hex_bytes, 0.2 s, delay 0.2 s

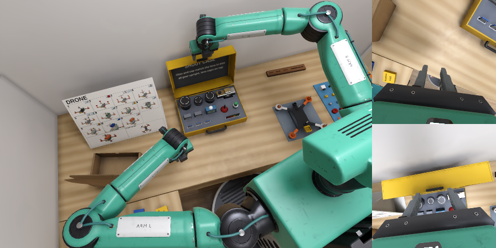R 11 792 682, -7 95 29, 97 0 24, 65. L -95 945 263, 0 100 0, 87 0 49, 32. Base. Camera 1097, -7 91 40, 100 8 0

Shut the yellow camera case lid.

7FB7FC81B800800800688800800800800800800B65800800800
